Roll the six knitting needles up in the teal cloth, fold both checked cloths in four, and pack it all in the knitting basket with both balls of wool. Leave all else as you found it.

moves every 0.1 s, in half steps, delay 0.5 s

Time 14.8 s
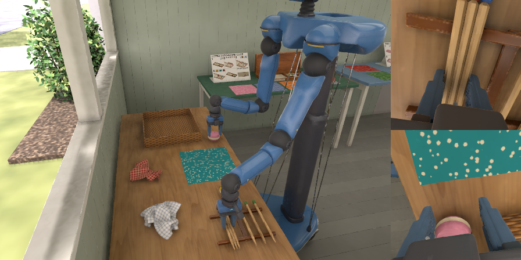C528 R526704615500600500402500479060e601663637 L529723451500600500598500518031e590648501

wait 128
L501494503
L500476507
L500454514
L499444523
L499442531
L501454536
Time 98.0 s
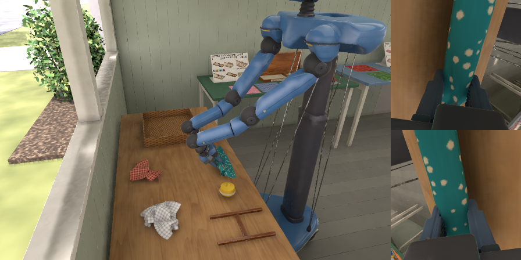C528 R522717592564576514426565485032e552642614 L530717553564575514574434515032e563635539

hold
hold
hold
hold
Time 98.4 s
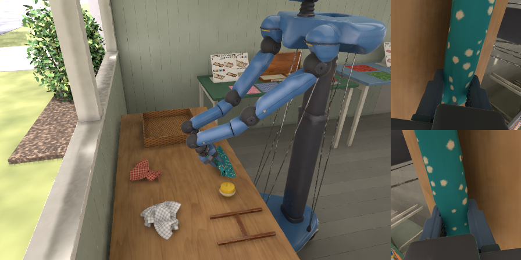C528 R522717592564576514426565485032e552642614 L530717553564575514574434515032e563635539

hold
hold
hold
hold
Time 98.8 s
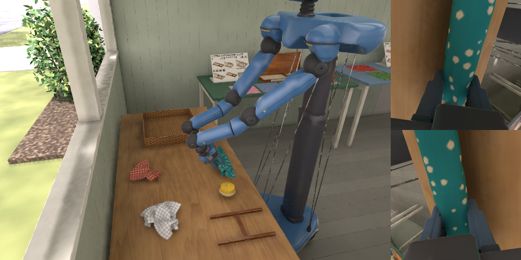C528 R522717592564576514426565485032e552642614 L530717553564575514574434515032e563635539

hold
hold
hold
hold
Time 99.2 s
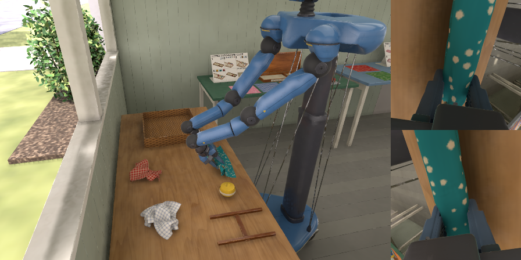C528 R522717592564576514426565485032e552642614 L530717553564575514574434515032e563635539

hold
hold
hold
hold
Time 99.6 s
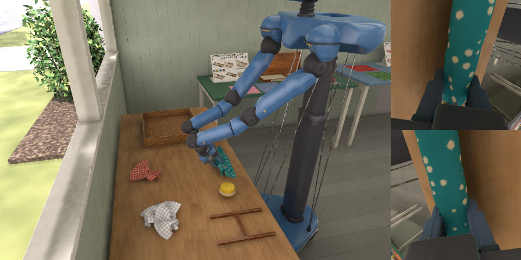C528 R522717592564576514426565485032e552642614 L530717553564575514574434515032e563635539

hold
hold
L500500500500500500524
hold
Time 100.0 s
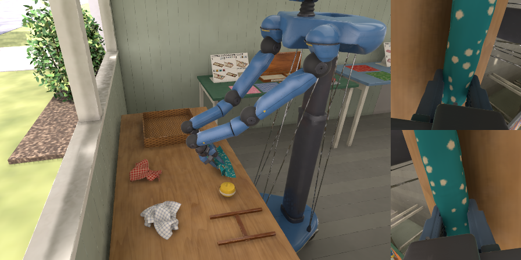C528 R522717592564576514426565485032e552642614 L530717553564575514574434515032e563635539

hold
hold
hold
hold
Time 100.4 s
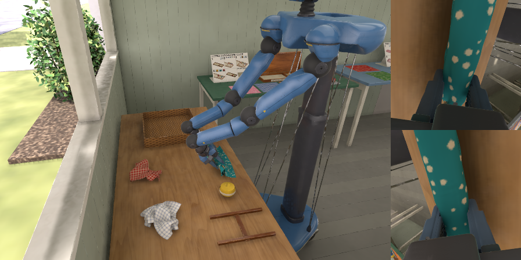C528 R522717592564576514426565485032e552642614 L530717553564575514574434515032e563635539

hold
L500500500501500503500
L502500501500500507500
L501502503497500512500
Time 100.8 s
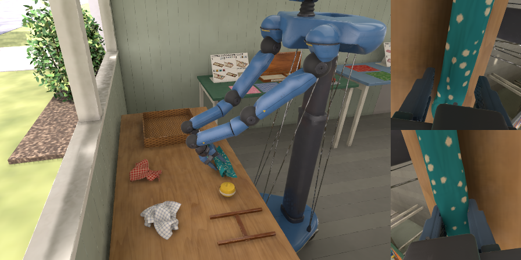C528 R522717592564576514426565486032e552642614 L530717553564575514574434515056e563635539

L501502503495500518500
L500502504495500523500
L501504506495500526500
L500504504494500527500
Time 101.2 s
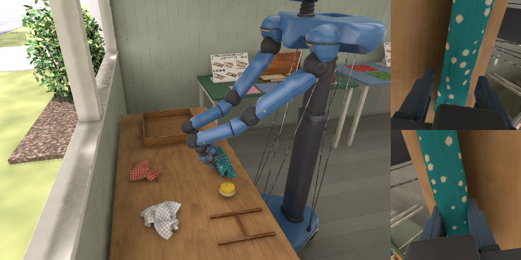C528 R522717592564576514426565486032e552642614 L530717553564576514574435515056e564636539

L500504504492500531500
L498502506493500533500
L498502506494500534500
L497502505493500533500
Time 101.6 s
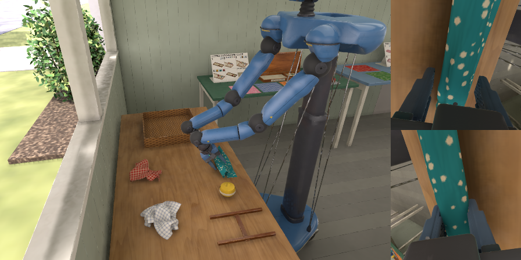C528 R522717592564576514426565485032e552642614 L530718553553584511583446517056e576646539

L497502505494500532500
L497502505495500530500
L497502505493500529500
L496500502493500529500
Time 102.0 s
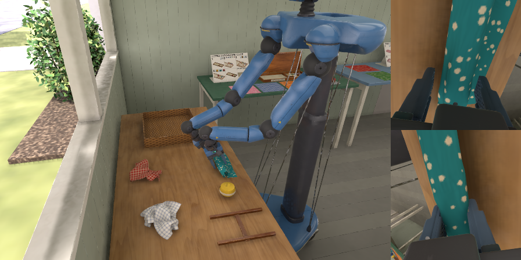C528 R522717592564576514426565485032e552642614 L530718554531595507593468519056e590655539

L496500502493500529500
L496500502493500529500
L496500502495500530500
L496500502494500532500
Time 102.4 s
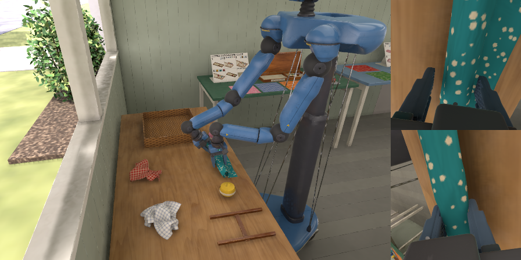C528 R522717592564576514426565486032e552642614 L529719556507600502598493520056e603660538

L496500502493500533500
L496498502493500533500
L496498502494500532500
L496500502494500532500
